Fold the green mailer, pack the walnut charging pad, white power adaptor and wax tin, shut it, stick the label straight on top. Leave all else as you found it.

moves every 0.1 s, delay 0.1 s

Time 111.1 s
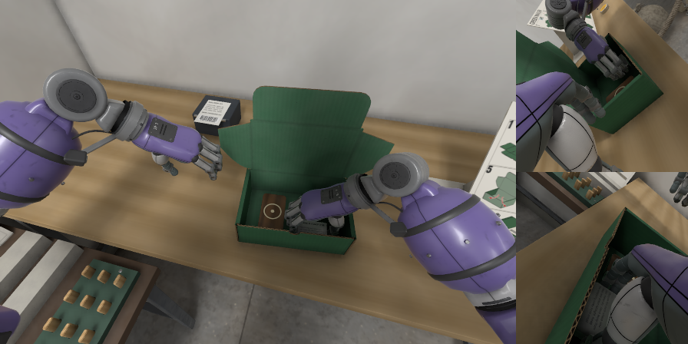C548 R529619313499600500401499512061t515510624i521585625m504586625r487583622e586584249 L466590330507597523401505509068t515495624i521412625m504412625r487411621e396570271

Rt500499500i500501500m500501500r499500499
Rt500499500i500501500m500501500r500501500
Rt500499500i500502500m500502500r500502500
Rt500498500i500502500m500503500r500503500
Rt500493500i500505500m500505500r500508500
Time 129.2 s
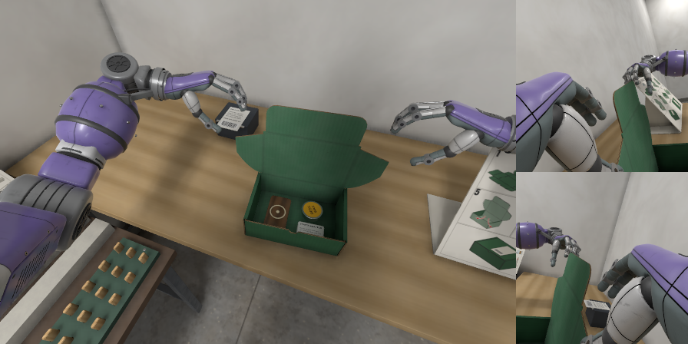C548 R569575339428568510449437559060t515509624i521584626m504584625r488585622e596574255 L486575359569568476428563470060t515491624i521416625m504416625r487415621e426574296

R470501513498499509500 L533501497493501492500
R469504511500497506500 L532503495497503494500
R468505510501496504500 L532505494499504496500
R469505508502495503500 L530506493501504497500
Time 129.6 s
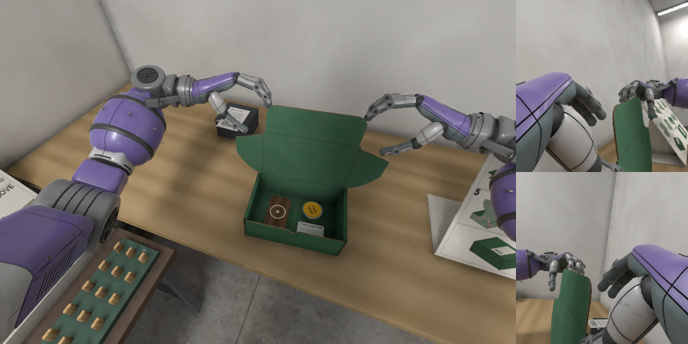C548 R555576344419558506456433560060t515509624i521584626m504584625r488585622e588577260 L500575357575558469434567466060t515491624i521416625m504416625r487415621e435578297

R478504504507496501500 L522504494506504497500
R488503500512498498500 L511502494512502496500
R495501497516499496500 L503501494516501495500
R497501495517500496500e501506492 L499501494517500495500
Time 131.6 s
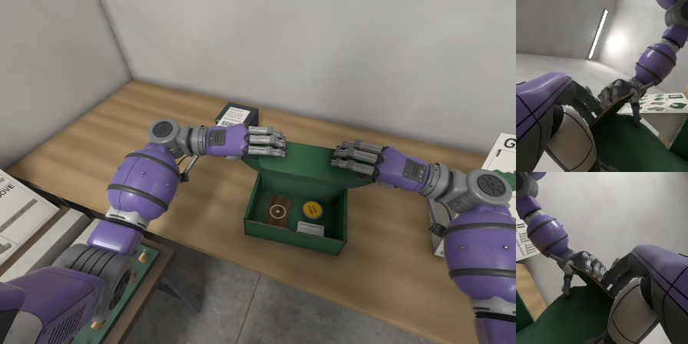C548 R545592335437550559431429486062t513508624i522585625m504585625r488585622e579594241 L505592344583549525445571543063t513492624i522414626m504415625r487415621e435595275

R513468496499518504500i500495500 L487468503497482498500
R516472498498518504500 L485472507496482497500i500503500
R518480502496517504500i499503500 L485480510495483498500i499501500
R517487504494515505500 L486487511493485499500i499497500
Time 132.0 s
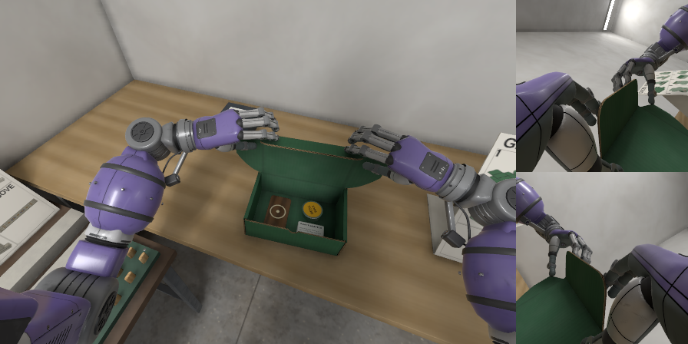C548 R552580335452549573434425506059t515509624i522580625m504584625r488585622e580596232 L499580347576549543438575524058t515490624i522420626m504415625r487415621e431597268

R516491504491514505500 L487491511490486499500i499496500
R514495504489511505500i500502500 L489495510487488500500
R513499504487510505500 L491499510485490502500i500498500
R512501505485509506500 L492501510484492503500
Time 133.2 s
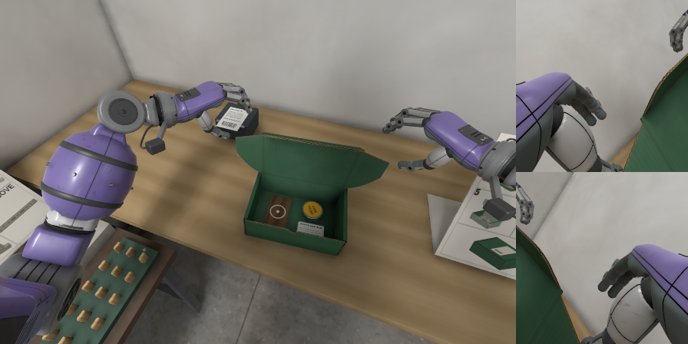C548 R570580339466581549468442575061t515509624i521584625m504584625r488585622e593587233 L485581360552581528438558447060t515490624i521416626m504415625r487415621e420589274

R511505503490511507500 L492504508488489499500
R510505504493513508500 L494504508491488497500
R508505505497514509500 L496505507494486494500
R507505505500516509500 L496505507496484492500
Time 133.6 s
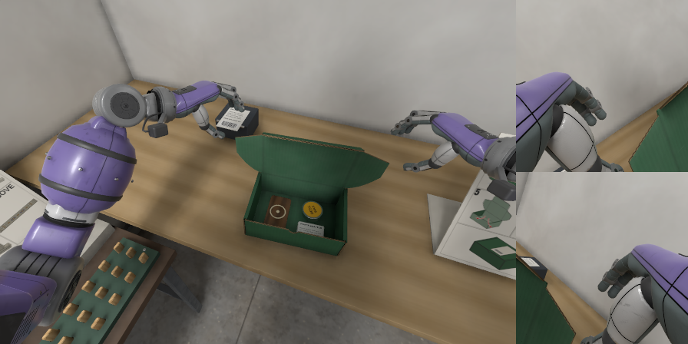C548 R574583341465583544488450586061t515509624i521584625m504584625r488585622e592589233 L482583363551583523451550429060t515490624i521416626m504415625r487415621e421590274

R506505504502517509500 L496504507497483491500
R506505504502517509500 L496505507497483491500
R506505504502517508500 L496506506497483491500
R506505504502516508500 L497506506497484492500
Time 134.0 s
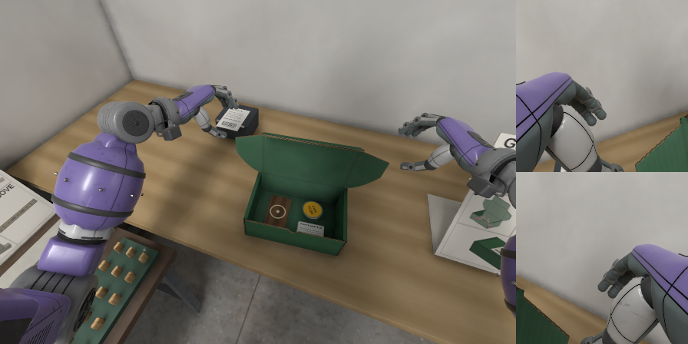C548 R577585343466577554517449584061t515509624i521584625m504584625r488585622e583595231 L480585366555577533477551417060t515490624i521416626m504415625r487415621e428596268

R505506503501516509500 L497506505498483492500
R505506503502517509500 L497506505498483492500
R505507502502517509500 L497506504497483492500e525509488
R504506502501517508500e473508501 L497506504497484492500e517506490
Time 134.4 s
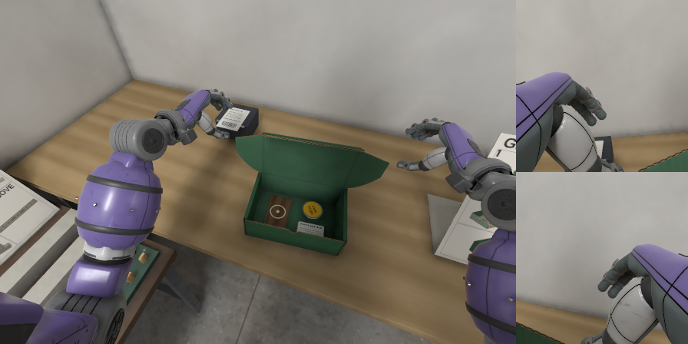C548 R580587345470571564544451575061t515509624i521584625m504584625r488585622e568601232 L479587369555572543505549413060t515490624i521416626m504415625r487415621e440601262

R503506502501516508500e480505500 L498507504497485492500e516505490
R503507502501514507500e482504501 L499507503498486493500e517504492
R499506504501509505500e487503502 L502506503499491496500e512503495
R496505505e493501502 L505505503500495498500e506501498
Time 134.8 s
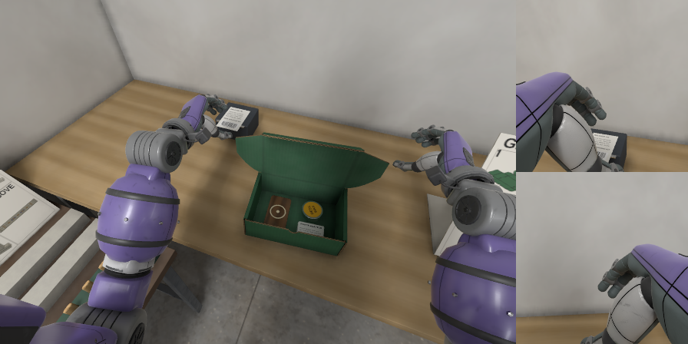C548 R581589346477567570564456563061t515509624i521584625m504584625r488585622e561603232 L478590371552567552529544415060t515490624i521416626m504415625r487415621e446603259

R497503503500501500500e498500501 L505503502
hold
hold
hold
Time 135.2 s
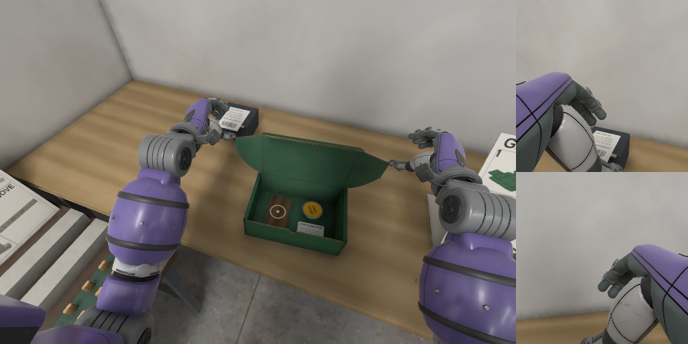C548 R580590347478567571566457561061t515509624i521584625m504584625r488585622e560603232 L479591371551567554531544416060t515490624i521416626m504415625r487415621e447603259

R496500496e500501495 L501500495
R492500491e501502490 L502500489e493502492
R491501486e504502484 L501501483e485502489
R490501483e507501480 L500501480e482501486
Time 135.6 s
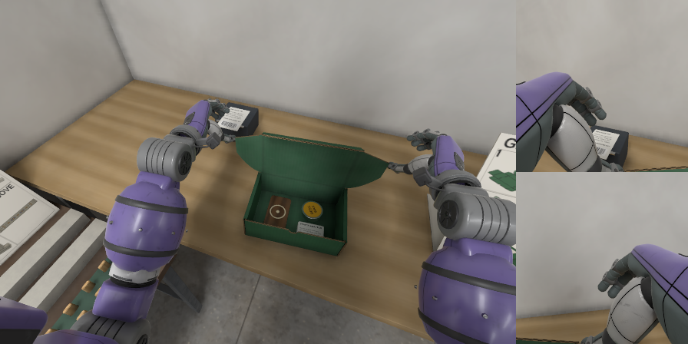C548 R578590344478567571566457561060t515509624i521584625m504584625r488585622e561603228 L480591367551567554531544416060t515490624i521416626m504415625r487415621e444603256

R487501481e506501478 L502501478e483501484
R484502481t502499501e505501478 L505501476499501500500e485500483
R480502485499497500500t504497501e503500482 L510502477499504500500t504504501e489500486
R477502490499494500500t507494501e505499488 L516502480499507501500t506507501e490499491
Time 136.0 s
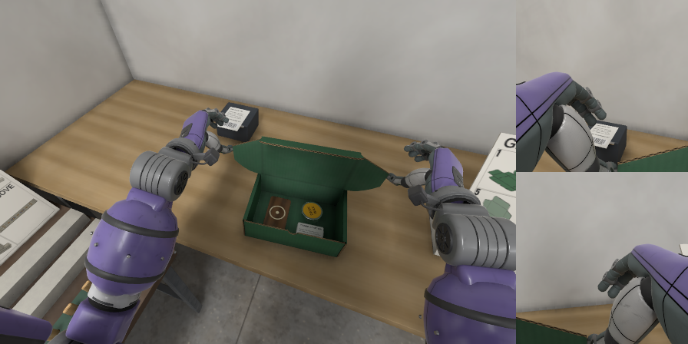C548 R572591336478568570565456563054t509516624i521584625m504584625r488585622e564604219 L481591358552567553529544415054t509485624i521416626m504415625r487415621e437604249

R477503496497489499500t508491501e516496495 L518503486498511502500t508509501
R481502501496485499500t508492501 L517503492497515503500t508507501
R484501504495482499500 L516501496496517503500t506505500
R486502504494482500500 L515501497495518503500
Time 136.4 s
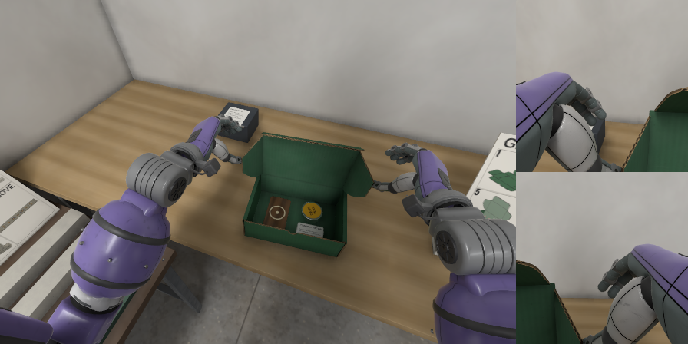C548 R563592335465572561549459577062t516507625i521584625m504584625r488585622e575600219 L488592353558572539510541409062t516493625i521416626m504415625r487415621e427600253

R488502504493482501500 L513502497493518502500t503501500
R490502504493483502500t503499499 L511502498493517501500t503500500
R491502504493483503500t502500499 L510502499492518501500
R490502504493483504500 L510502499492518501500t502499500
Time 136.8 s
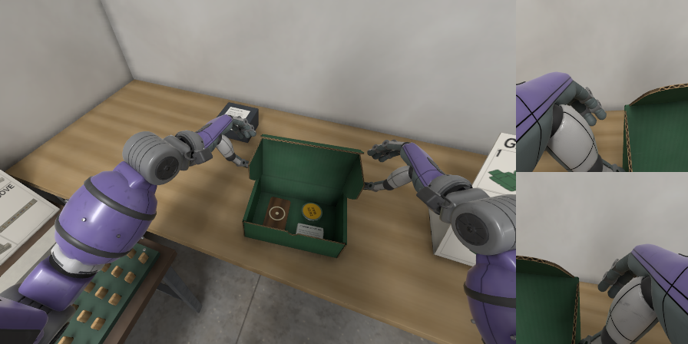C548 R558593336451576542528468591062t517507624i521584625m504584625r488585622e590592225 L494593351563576514483531407063t517493625i521416626m504415625r487415621e416592266

R490502504493483504500t501501500 L510503499492517500500
R490503504492483504500 L511504499491517500500t501499500
R490504503492483504500 L511504498491516500500t501499500
R489506503492483505500t501501500 L511505497491516499500t501498500
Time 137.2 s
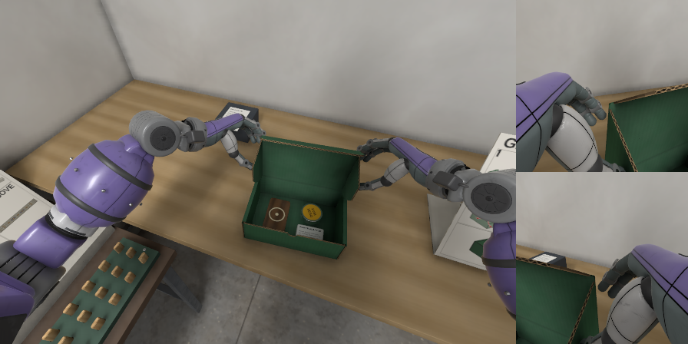C548 R553595336439577518504480598062t516508624i521584625m504584625r488585622e597584234 L498595350563577489460520411062t516492625i521416626m504415625r487415621e414585277

R489506501494484505500t501501500 L510506496492516498500
R490506499498485505500t501502500 L508507494495515497500t501498500
R492507494504486505500 L505507491501514494500
R493508490510489504500 L501507488507512492500t500499500
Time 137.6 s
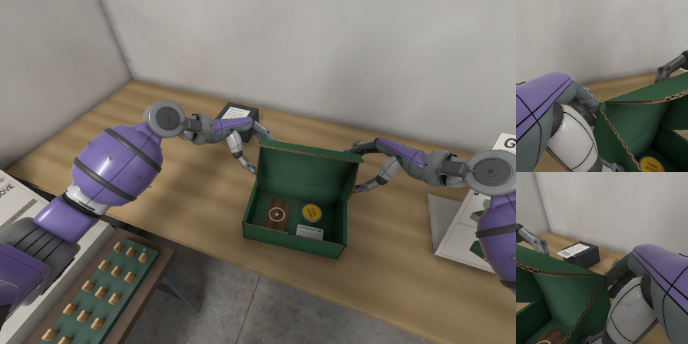C548 R549597335431573500482483597061t516509624i521584625m504584625r488585622e596583239 L502597346562573469441517421061t516491624i521416626m504415625r487415621e418583281

R494508487514493500500 L498508486513507493500
R495508485517497497500 L497509485517503494500
R497510485518499496500t500501501 L496510485518501495500
R498512486518500496500i500499500 L496511486518499495500t500499500
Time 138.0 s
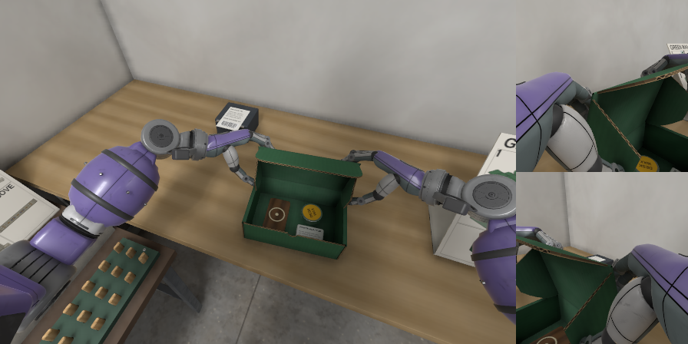C548 R547601330433573513475461589061t516509624i521585625m504584625r488585622e594588230 L501601341566573481438539432061t516491624i521415625m504415625r487415621e416589272

R498514487519501496500 L496513487518499495500
R498514487519502496500 L496514488518499495500t499499500i500502500
R498514488519502497500r500499500 L496515488518498494500
R498514489517502497500t500505499i500495500m500498500r500495500 L496515490517498494500i500503500
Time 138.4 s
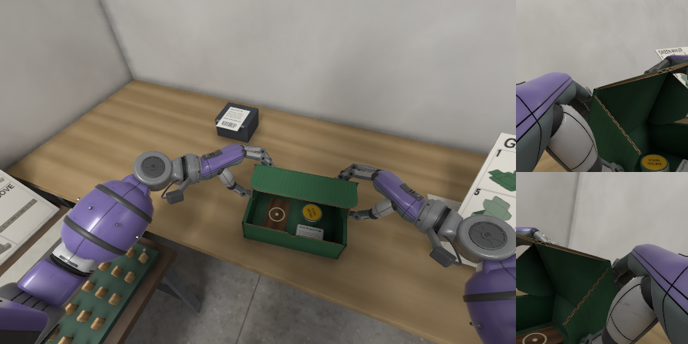C548 R547606325437569535474439575061t516509625i521586625m504584625r488584622e586594218 L499606336572569502443561445061t515491624i521414625m504415625r487415621e417595258

R499513491514502498500t500511499i500492500m500496500 L497513492514498495500
R499510494511501498500t500512499i500492500 L498510494510499496500i500504500
R500506497506500499500t500506500i500494500m500499500 L499505497505499498500
R500503499t501504500i500492500m500496500r500494500 L500502499502500500500
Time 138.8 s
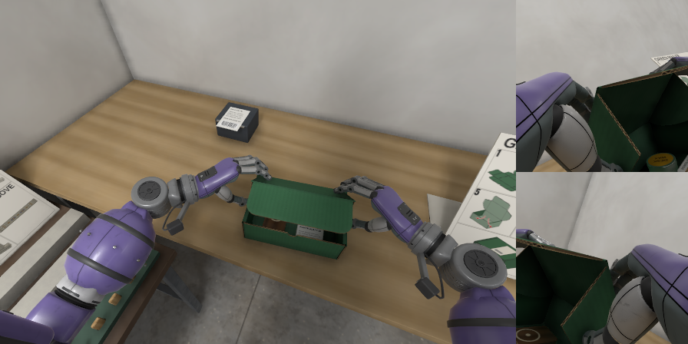C548 R547610322439564547474428564050t515517624i521583625m504581625r488580622e579598213 L498610334576564514448572454060t514491624i521415625m504415625r487415621e422599250

Rt501501500i500493500 Lt501499500i499503500
Rt501500500i500494500 L500500500500500500500t502499500
R501498499499500500500t500499500i500495500m501500500 L499500500
R509484491496502501500t500499500i499496500m500501500 L496503498499498497500
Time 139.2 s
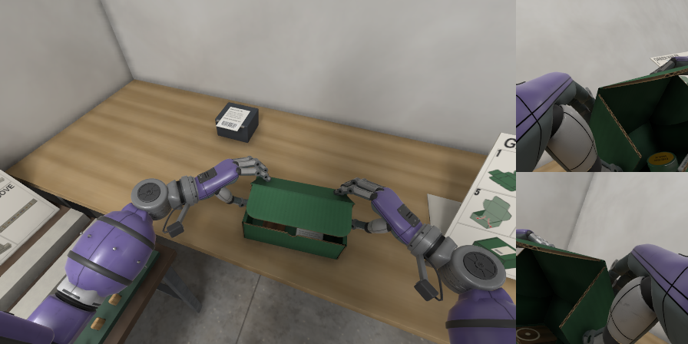C548 R547610322439564547474428564049t514516624i521582626m504578625r488574622e579598213 L498610334575564515448572455060t514491624i520416625m504415625r487415621e422599250

R517467483493504502500t501499500 L493506495498495494500
R516457484491504503500t501496500i500504500m500506500r500511500 L493507493498495494500
R510454490491504503500t500495500m500505500r500510500 L493507494499496495500
R499456497491504502500t500495500i500505500m500505500r500508500 L496506497499497497500
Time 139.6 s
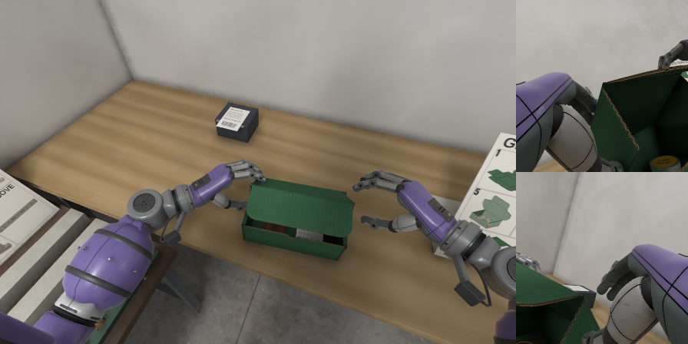C548 R553593316440568542480436574055t515512624i521582626m504582625r488582622e592589207 L495611332579558518457575450057t516486624i520413625m504415625r487415621e424600244

R489460501492504501500m500502500e521484510 Lt500505500i501506500
R475471502494503500500 Lt500507500i501507499
R463484501495503499500 Lt499508500i500508499
R454496500497503499500 Lt499509500
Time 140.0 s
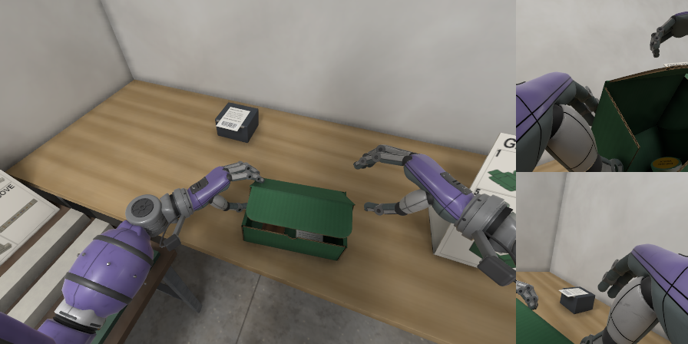C548 R543581316442572538483444581060t515510624i521584626m504584625r488585622e596587213 L495612332580557519458575449056t516485624i521413625m504415625r487415621e424601243

R451504498500502498500 Lt499510500i500508500
R449510496502501498500 Lt499511500i500508500
R452514495503501499500 Lt499512500i500509500
R472510496503500499500 Lt498513500
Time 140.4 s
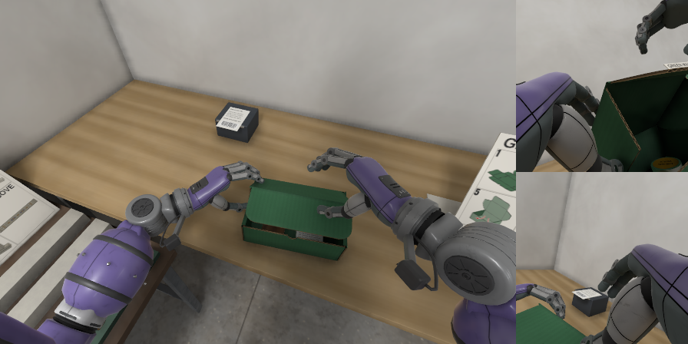C548 R522585314445573541484443581060t515509624i521584626m504584625r488585622e580598215 L495612332580557519458575449056t516486624i521415625m504415625r487415621e424601243

R490504498 Lt498514500
R499500500500500500500 Lt498515500
Lt498515500
Lt497516500
